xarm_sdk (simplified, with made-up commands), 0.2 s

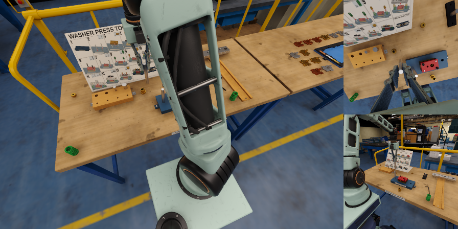R 515 50 217, 0 0 -100, 0 -100 0, 15. Base. Camera -15 112 625, 50 -18 -85, -34 -94 0
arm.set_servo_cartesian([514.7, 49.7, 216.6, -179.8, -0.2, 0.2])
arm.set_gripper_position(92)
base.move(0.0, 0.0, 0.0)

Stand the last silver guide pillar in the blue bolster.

arm.set_servo_cartesian([497.9, 0.5, 217.2, -180.0, -0.1, 0.2])
arm.set_gripper_position(50)
